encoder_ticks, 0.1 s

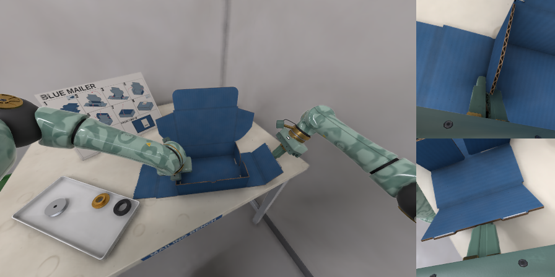R joints 66 45 -52 77 126 -108 -35, 550 -268 51, -7 47 -88, 100 5 -5, 0. L joints 108 25 -123 112 78 -76 130, 506 118 18, 42 6 -90, 14 -99 0, 3. Torso joints 274. Base. Head 0 42. Camera 174 -1 496, 74 0 -67, 0 -100 0
2801,2565,1460,2919,3485,819,1652,0,3272,2329,644,3322,2937,1182,3525,3,274,0,0,2048,2047,2526

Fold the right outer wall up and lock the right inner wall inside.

2753,2537,1492,2875,3514,861,1573,0,3254,2315,628,3315,2902,1166,3566,0,273,0,0,2048,2047,2526
